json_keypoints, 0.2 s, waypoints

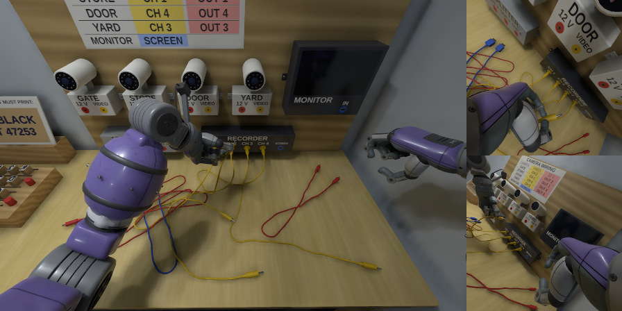R 482 -309 208, 36 18 -92, 82 40 40, 13, tips 17 27 107, 17 66 108, 6 44 74, -10 40 66. L 562 7 170, 14 -89 -43, -45 -44 77, 1, tips 18 -33 107, 20 -54 110, 7 -45 63, -10 -43 56. Base. Head 0 43. Camera 178 0 514, 74 0 -68, 0 -100 0
{"right": {"points": [438.5, -330.0, 318.3, 468.4, -315.5, 201.9, 495.4, -302.5, 215.0], "thumb": [16.9, 27.3, 106.8], "index": [17.3, 66.4, 107.9], "middle": [6.4, 43.8, 74.1], "ring": [-9.9, 40.3, 65.9]}, "left": {"points": [545.4, 114.1, 221.6, 557.4, 2.3, 178.4, 567.0, 11.6, 162.2], "thumb": [17.6, -33.4, 107.2], "index": [19.6, -54.0, 109.6], "middle": [6.8, -44.7, 62.6], "ring": [-10.2, -43.1, 55.6]}, "base": [0.0, 0.0, 0.000], "head": [-0.001, 0.742]}

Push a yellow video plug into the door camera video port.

{"right": {"points": [438.4, -330.3, 318.5, 468.1, -315.9, 201.9, 495.5, -302.7, 215.3], "thumb": [16.8, 27.2, 106.8], "index": [17.7, 66.8, 108.1], "middle": [6.4, 43.8, 74.2], "ring": [-9.9, 40.4, 65.8]}, "left": {"points": [548.9, 138.0, 232.8, 576.4, 25.5, 199.5, 581.7, 34.0, 181.5], "thumb": [17.6, -42.4, 102.2], "index": [20.6, -43.0, 102.6], "middle": [6.8, -44.5, 63.3], "ring": [-10.2, -42.7, 56.0]}, "base": [-0.1, 0.2, 0.000]}
